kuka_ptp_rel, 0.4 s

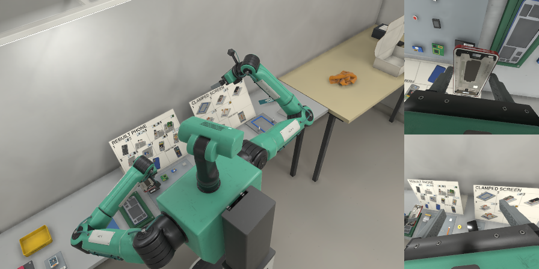R joints -4 77 55 124 -89 92 20, 442 -489 475, 75 13 -65, 14 -99 -5, 110. L joints 60 23 -71 118 -134 101 71, 514 19 133, 37 -7 -93, 19 98 0, 75. Torso joints 647. Base. Camera -413 394 1357, 54 -45 -71, -71 -70 -9

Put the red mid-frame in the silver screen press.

R: PTP_REL {A1 0.05, A2 0.01, A3 0.08, A4 0.11, A5 0.05, A6 0.09, A7 0.10}
L: PTP_REL {A1 -0.01, A2 0.07, A3 0.02, A4 0.14, A5 0.00, A6 0.02, A7 0.05}
L: GRIP(70.6)
SET_base({forward -18.9, left -79.3, turn_left 0.01})
